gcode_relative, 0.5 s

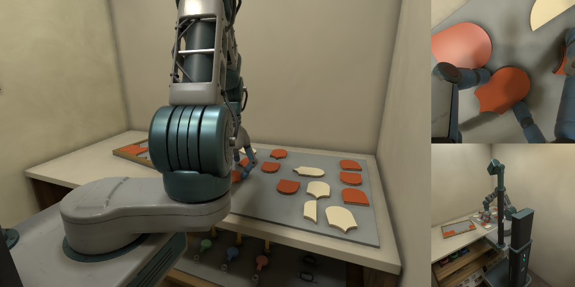R 465 -70 25, 0 1 -100, 24 -97 -1, 52, tips 0 -37 157, 110 0 149, 0 34 156, -110 0 149. Base. Camera -201 -356 379, 84 43 -33, 44 -90 -5

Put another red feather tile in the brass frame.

G91 G1 X1.7 Y11.3 Z27.7 A-0.2 B-0.2 C4.4 S36.2
M100 (index) -8.4 0.0 4.4
M100 (middle) 0.0 -1.0 -0.3
M100 (ring) 8.0 0.0 3.9
